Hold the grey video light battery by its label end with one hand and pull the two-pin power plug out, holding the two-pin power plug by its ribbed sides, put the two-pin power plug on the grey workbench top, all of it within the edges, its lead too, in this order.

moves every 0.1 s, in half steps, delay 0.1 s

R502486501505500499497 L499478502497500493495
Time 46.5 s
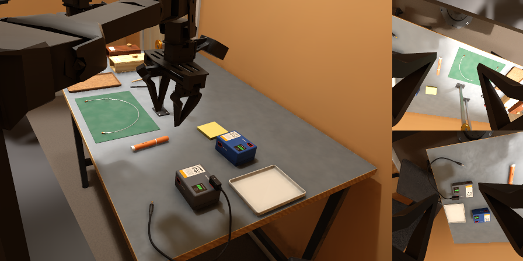C532 R494573376499600498441501581066 L436571422498600501441498581066

R505494503504506500500 L509486496495504492500
R512504507504518500494 L524500491494510487488
R522518511503534502500 L550518483491518480500
R533532515505550503492 L578540475489526472485
R543542519506564506500 L602558466487534464500
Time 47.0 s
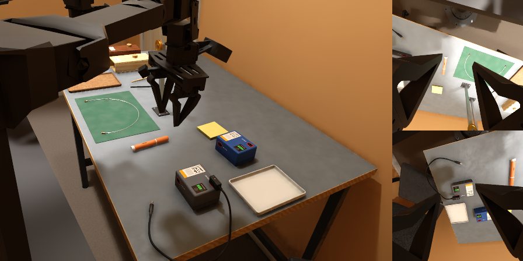C532 R496575378498600499453500588049 L442575419505600497449505586035

R549550520508574507493 L622562456485540456484
R553554520507580509500 L632564451487544448500
R554554519507582509500 L637562447488548442491
R554554519507584509500 L636552444490548436500
R554552516507584509500 L632546447493548433500
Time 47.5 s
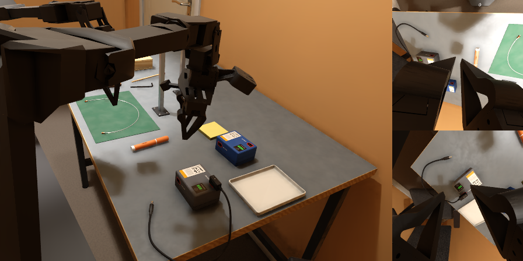C532 R505586382494600504505496600042 L466590409534593484483523596010

R554554511505582510500 L625544451498546433500
R553554509505582510497 L618538454501544433500
R555554505505582510500 L611532462504540430500
R555552505505584510500 L606524468507538427500
R554548504504578509500 L593514474507532430500
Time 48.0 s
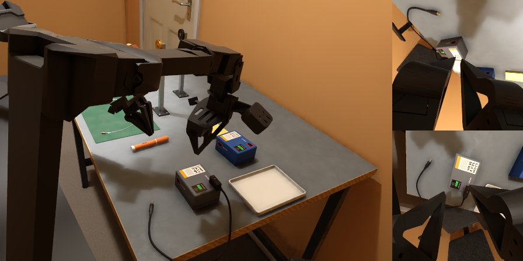C532 R515598384492599511559496581039 L488602400563572470524519595010

R548542501504570509500 L577510481508528437500
R540532499502556508500 L560500489508520449500
R532524498503544507500 L545492492507514457500
R522514499502530504500 L532486498504508470500
R514504499503518502500
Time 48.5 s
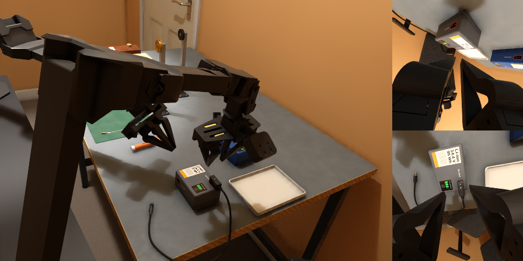C532 R522606384491599514585500553039 L498608397578552464541502591010

hold
L508472502498500492500
L508472502
hold
hold
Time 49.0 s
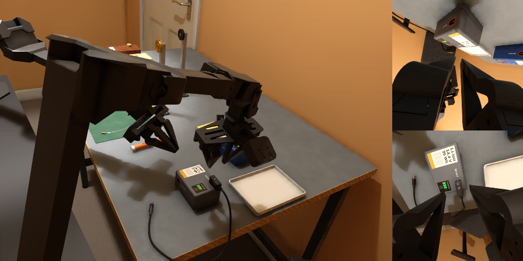C532 R522607384491598515586500551039 L499608397579549463542500591010

R505504499503502499500
R504516498505502499500
R505532496507504497500
R505544496508504498500
R507546497508504498500
R507540497
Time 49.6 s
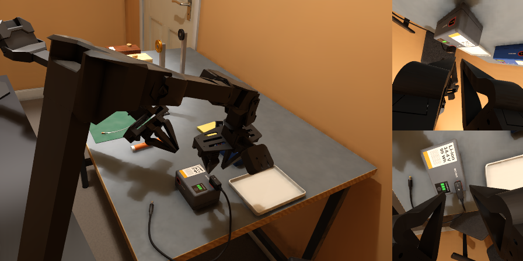C532 R522612383492598517587499550039 L499608397579549463542500591010

R507530497
R505522499
hold
hold
hold
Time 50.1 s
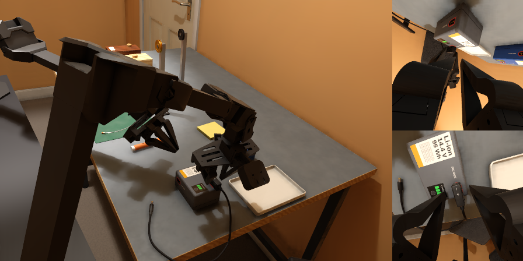C532 R522619383492598519587498549039 L499608397579549463542500591010

hold
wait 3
R505492499501502498489
R505488499502502497461
hold
hold
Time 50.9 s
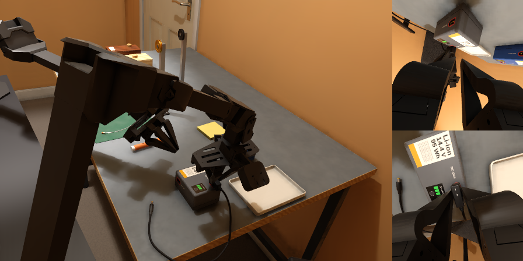C532 R523619383492598519587498549013 L499608397579549463542500591010

hold
R504486500
R492484509504498498500
R480480518504496498500
R467478527504494498500
R456480534504490498500
R451480538505488499500
R450480540
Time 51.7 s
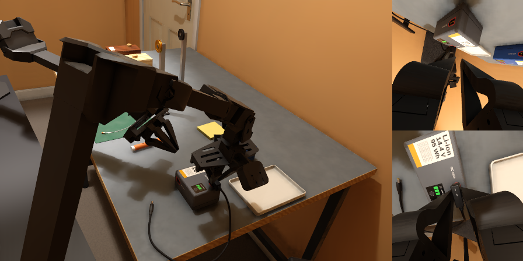C532 R521619384493598518587497549013 L499608397579549464542500591010

R462480533
R478480522505496499500
hold
hold
hold
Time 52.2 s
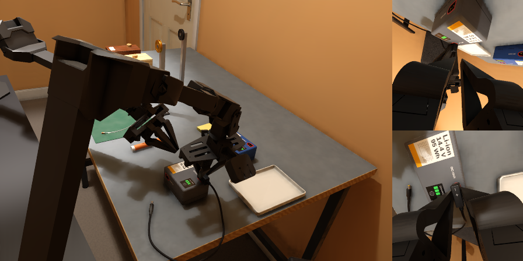C532 R515619387491598518584498553013 L499608397579549464542500591010

L509476493497500493500
L511482486498502492500
L513494478
L512500472497504489500
L506504471497506489500
L504502474
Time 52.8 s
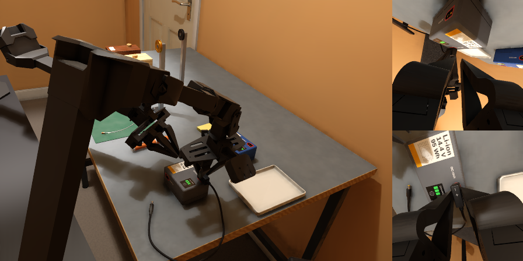C532 R515619387491598518584498553013 L501613395579549463543499591010

L502500480498504492500
L503502488498502496500
L497522493502500501500
L490546497505500508500
L480580502507500516500
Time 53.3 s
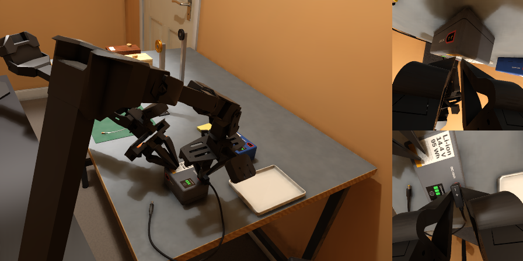C532 R515619387491598518584498553013 L500619394579549462544498590010

L471608506510502522500
L470614508512502523500
hold
L469614509
hold
hold
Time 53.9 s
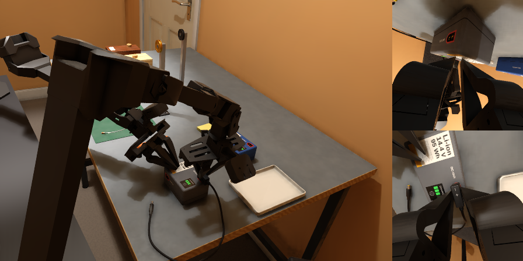C532 R516619387491598518584498553013 L500619393579549462544499590010

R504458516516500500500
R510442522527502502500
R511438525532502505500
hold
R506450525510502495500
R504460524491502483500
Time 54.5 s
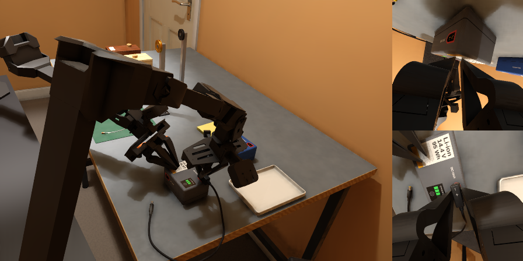C532 R516619387486596524584498554013 L500619393579548462544499590010

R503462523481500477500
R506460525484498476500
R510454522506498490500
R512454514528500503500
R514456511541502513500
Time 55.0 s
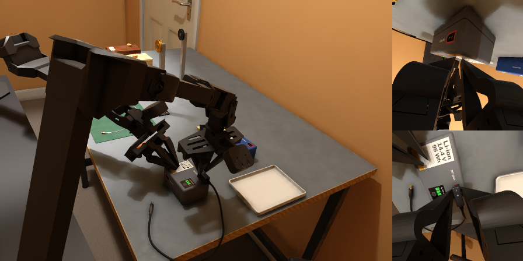C532 R515616389494599515584497554016 L500619393579548462544498590010

R514458508541504513500
R510470511514504499500
R507480511488502486500
R507482511471502475500
R510478511472500476500
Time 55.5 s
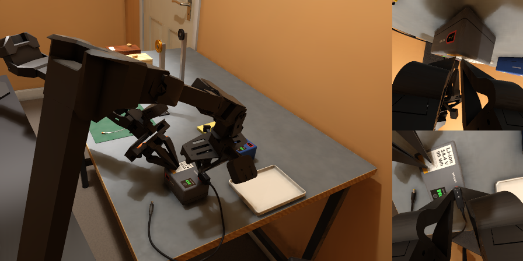C532 R515616389489597522585497553013 L500619393579548462544498590010

R513468510500500488500
R515458507530500504500
R516456508548502517500
R513456510548504517500
R511468513518504501500
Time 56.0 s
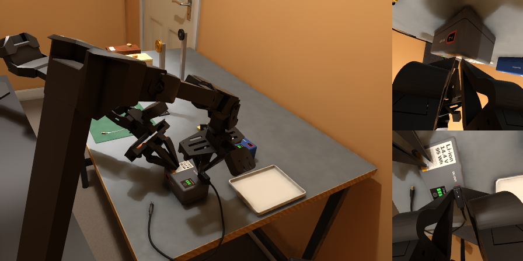C532 R515616389488596524584497554013 L500619393579548462544498590010

R508478514484504484500
R508480514465502472500
R511478513468498472500
R512466512498498487500
R515456509530498504500
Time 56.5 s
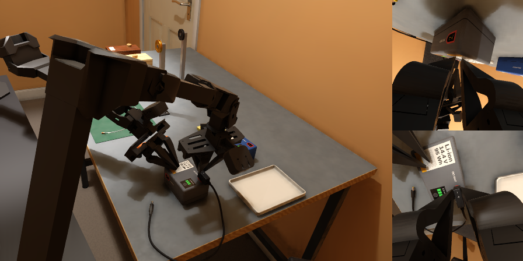C532 R515616389495599512585498553013 L500619393579548462544498590010

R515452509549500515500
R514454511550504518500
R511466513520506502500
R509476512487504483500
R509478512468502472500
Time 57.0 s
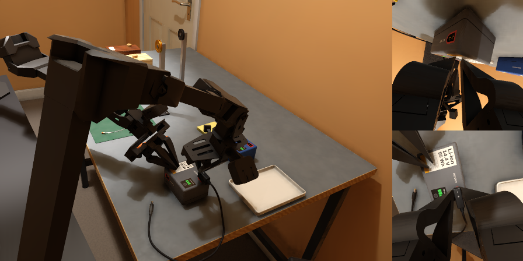C532 R515616389485595527585498553013 L500619393579548462544498590010

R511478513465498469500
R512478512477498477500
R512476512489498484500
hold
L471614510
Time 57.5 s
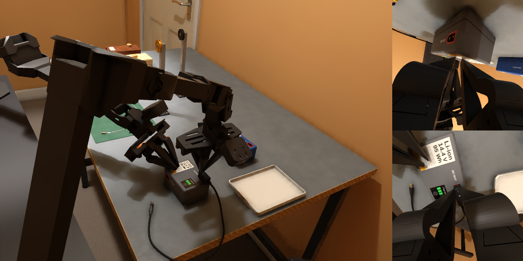C532 R515615389499600507584497554000 L500619393579548462544498590010

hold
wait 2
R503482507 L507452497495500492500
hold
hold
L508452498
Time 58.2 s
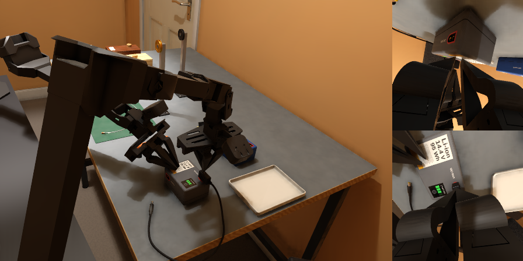C532 R516615389500600507584497554000 L500619393579548462544499590010

hold
R504480509505500496532 L505460499497500493500
R506476513507500497500 L501476498499500497500
R508474514508500495500 L496498500502500501500
R510470506511500497500 L488520500504502505500
R512472500515500498500 L481544500505502510500
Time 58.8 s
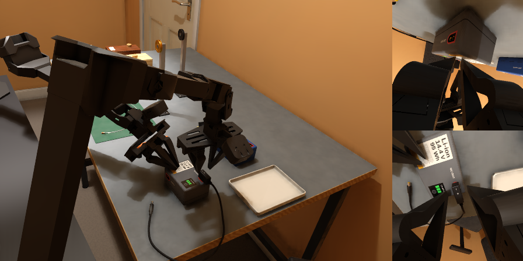C532 R516615389500600507584497554032 L500619393579548462544498590010

R512476496520500502500 L477566500508502514500
R512482491521500503500 L473582502509502517500
R511488493522500506500 L473584502
R509494496520502505500
R507496500517502506500
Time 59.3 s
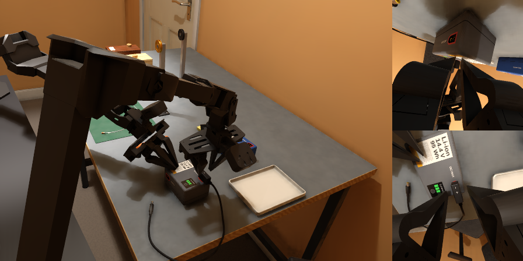C532 R517616387496599515584495555032 L500619393579548462544499590010

R506494501 L475584503
hold
hold
hold
hold
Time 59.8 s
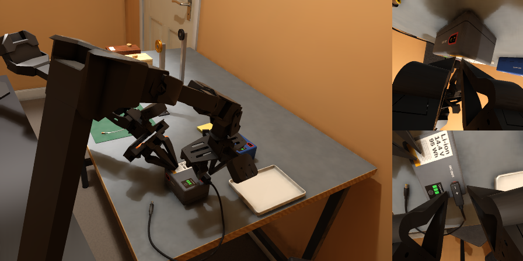C532 R517619387493598520584495554032 L500619393579548462545499590010

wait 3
R504490500503500499496 L476592509511500521500
R504500498499500502500 L476598513513500522500
R503502495 L475600515
hold
hold
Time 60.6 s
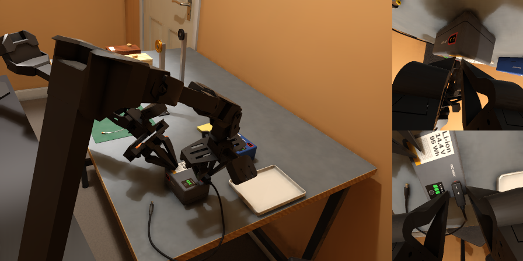C532 R516620387492598518584497554028 L500619393579549462545498590010

hold
hold
R506492501501500498472
hold
hold
hold
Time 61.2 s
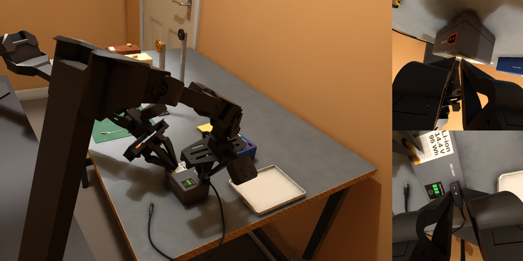C532 R516620387492598518584497554013 L500619393579549462545498590010

R508478507509500501500
R510452518522502502500
R512440523530502504500
R511436525531504502500
R509444524519504495500
R505456522499502486500
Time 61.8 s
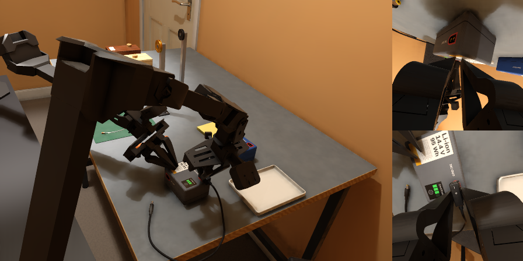C532 R517620387487596525584497554013 L500619393579549462545498590010

R504462521485502479500
R504462521479500476500
R508458521494498483500
R512448519521498496500
R513444517540500508500
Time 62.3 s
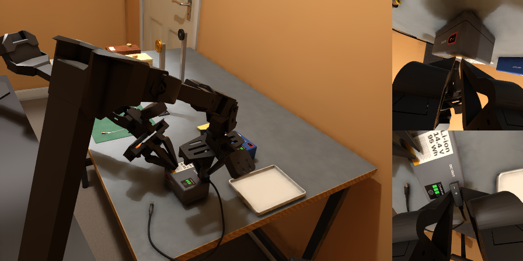C532 R516619387495599514584497554013 L500619393579549462545498590010

R513442517547502514500
R508446519532504505500
R504458521503502490500
R504462521481502477500
R504462521473500472500
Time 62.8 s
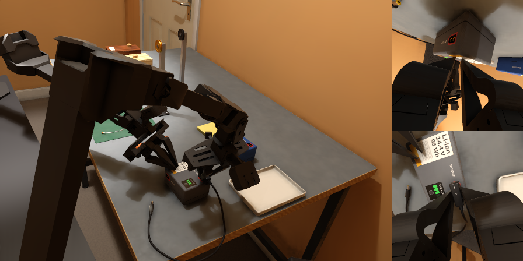C532 R516619387490597520585498553013 L500619393579549462545498590010

R510456522489498479500
R511446521521498496500
R514442520545498511500
R512442519556502520500
R508446519539504509500
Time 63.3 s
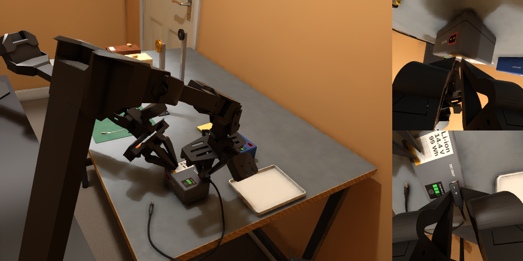C532 R517619387489597523583497555013 L500619393579549462545498590010

R502458520503504490500
R502464520478502475500
R504462521467498469500
R508466521473496472500
R509474517
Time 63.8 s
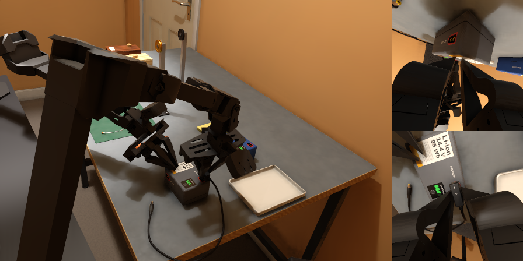C532 R516616388497599512584496554013 L500619393579549462545498590010

hold
hold
R507484511503500495500
R504484512
hold
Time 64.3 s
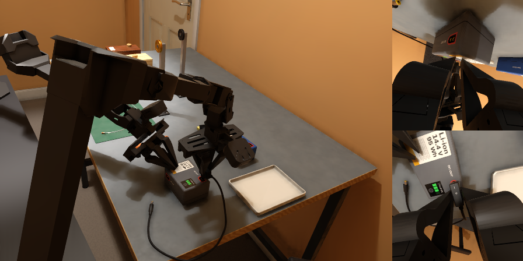C532 R517616388501600507584496554013 L500619393579549462545498590010

R505476519507500497500 L484560507506500513500
R507462527508504498500 L499488495501500498500
R513448545510510499500 L503438490498502492500
R520442568513522501500 L500406493496502491500
R530448590517534503500 L487376499499502495527
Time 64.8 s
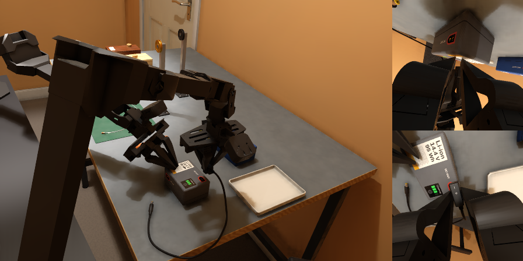C532 R518612391501600509587495549013 L499619393578549462545497589010

R537462606522546506500 L467346508499502497500
R537486606522550506500 L450334517502500501500
R534516595522548506500 L440352522502500504500
R525542571516536505500 L439382524503500507500
R514562543 L445408521503502507500
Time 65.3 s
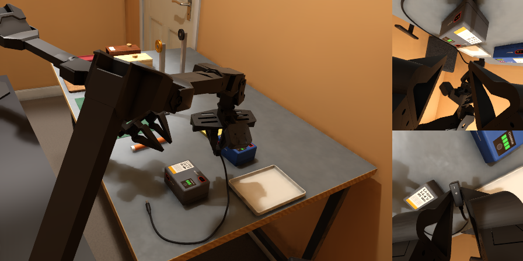C532 R524614408500598519598496519013 L491603397575556464545497589037

R504566524506508501500 L460424513
R502558513 L475432506
R500550504 L490436501497500493500
R501538503 L497440498
R502526501
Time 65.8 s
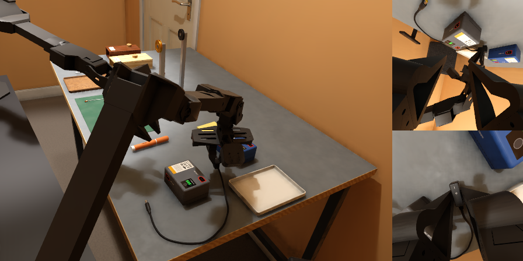C532 R525628410500598520599497516013 L485601400572561466545497589037

hold
hold
hold
R498480522504498498500
R490468543507498497500
R478464568507496497500
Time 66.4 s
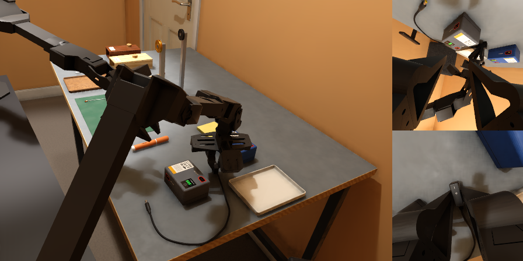C532 R525630410500598520599497516013 L485601400572561466545497589037

R461462588
R454470592507494497500
R458476582
R470482566504494498500
R482484550
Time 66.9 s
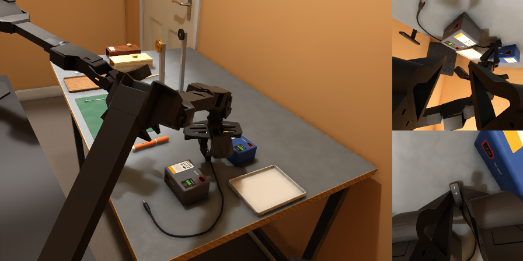C532 R518628423499598521598497518013 L485601400572561466545497589037

R493484535
R496480526507500497500
hold
hold
R501478514
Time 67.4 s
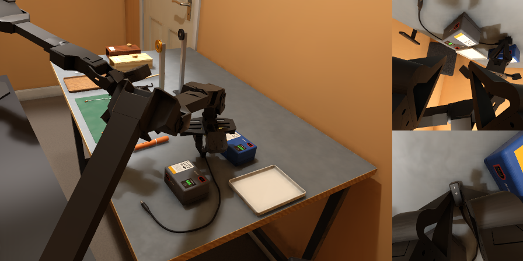C532 R516629427499598520598497519013 L485601400572561466545497589037

R501482510504500498519
hold
R501482510
hold
R502474513
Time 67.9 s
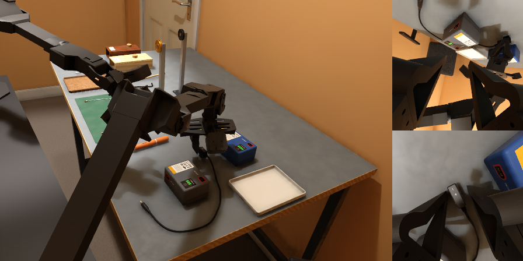C532 R517630426499598519598497519032 L485601400572561466545497589037

R502444515509500496500
R503412518512500496500
R503380518
R502350513
R493344491512500496500
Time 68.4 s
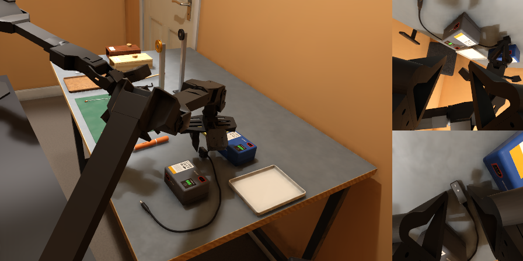C532 R516623426499598519598497519032 L485601400572561466545497589037

R486356466509500496500
R480380451
R481406449
R488430465
hold
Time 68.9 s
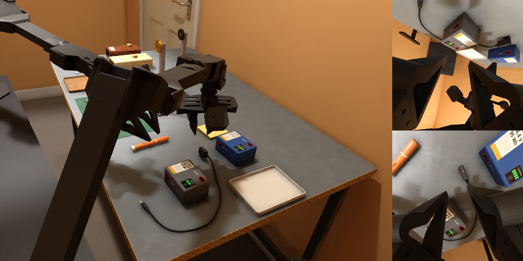C532 R513608418499598520598497519032 L485601400572561466545497589037

hold
hold
hold
hold
hold
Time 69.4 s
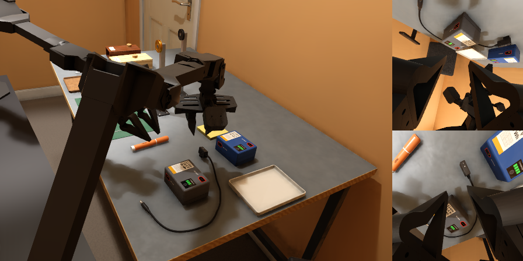C532 R512608417499598519598497519032 L485601400572561466545497589037

hold
hold
hold
hold
hold
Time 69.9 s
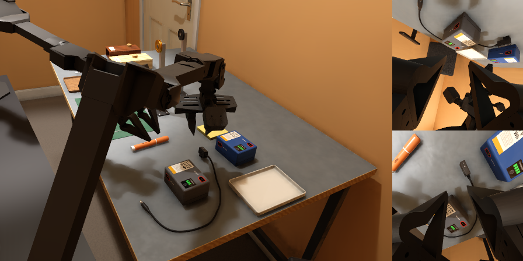C532 R512608417499598519598497519032 L485601400572561466545497589037

done
